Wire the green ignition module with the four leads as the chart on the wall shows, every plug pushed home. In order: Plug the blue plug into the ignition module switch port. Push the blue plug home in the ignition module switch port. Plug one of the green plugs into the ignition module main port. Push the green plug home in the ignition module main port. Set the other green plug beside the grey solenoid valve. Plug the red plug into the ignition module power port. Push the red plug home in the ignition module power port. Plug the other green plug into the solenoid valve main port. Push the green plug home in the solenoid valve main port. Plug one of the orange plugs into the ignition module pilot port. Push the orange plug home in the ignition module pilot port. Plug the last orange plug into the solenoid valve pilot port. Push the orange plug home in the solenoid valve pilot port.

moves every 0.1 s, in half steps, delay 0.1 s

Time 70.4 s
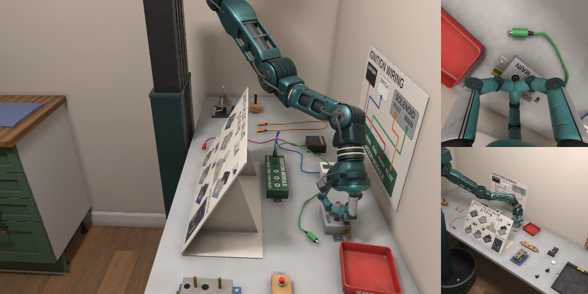C530 R571650421496600497494503600000t500492638i507504637m494503636e538584496

hold
hold
R505474503502504501500t500502497i498499497m501499498
R511450506504512502500t500495499i504503499m495503500
R518430510504528502500t500487500i511507499m488507500
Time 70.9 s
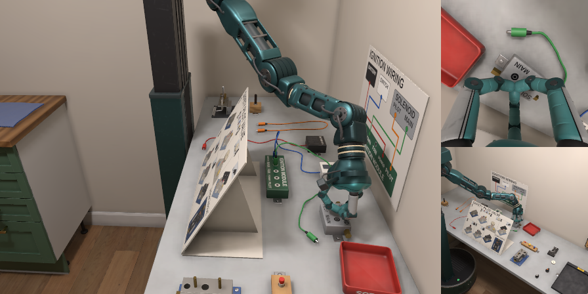C530 R572647421495600498496502600000t500491638i507504637m494504636e539584496

R518428512504542500500t500486499i513507500m486508501
R517432507502552496500
R510442499498554492500t500497499i504502500m496503500
R498450487492554489500
R489456478490552485500
